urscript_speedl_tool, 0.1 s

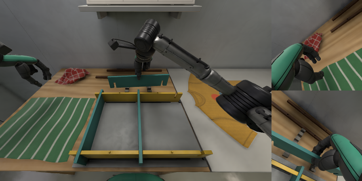R 14 274 372, -1 100 -7, 0 7 100, 5, tips 14 36 124, 24 55 126, 7 57 125, -10 40 60, -21 39 55. L -404 248 308, 0 100 0, -1 0 -100, 30, tips 15 -24 125, 24 -69 125, 6 -69 126, -10 -40 66, -21 -39 59. Base. Head 0 31. Camera 1199, 0 71 70, 100 0 0

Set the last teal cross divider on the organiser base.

speedl(in_tool([-0.047, -0.057, -0.112, -0.01, -0.02, -0.36]), a=5) # right
rq_move(255) # right
set_thumb([0.000, 0.000, 0.000]) # right
set_index([0.000, 0.000, 0.000]) # right
set_middle([0.000, 0.000, 0.000]) # right
set_ring([0.001, 0.005, -0.013]) # right
set_little([0.000, 0.000, 0.000]) # right
speedl(in_tool([0.000, 0.000, 0.000, 0.00, 0.00, 0.00]), a=5) # left
rq_move(176) # left
set_thumb([0.000, 0.000, 0.000]) # left
set_index([0.000, 0.000, 0.000]) # left
set_middle([0.000, 0.000, 0.000]) # left
set_ring([0.000, 0.000, 0.000]) # left
set_little([0.000, 0.000, 0.000]) # left
set_base([0.000, 0.000, 0.00])
set_head([0.00, 0.00])
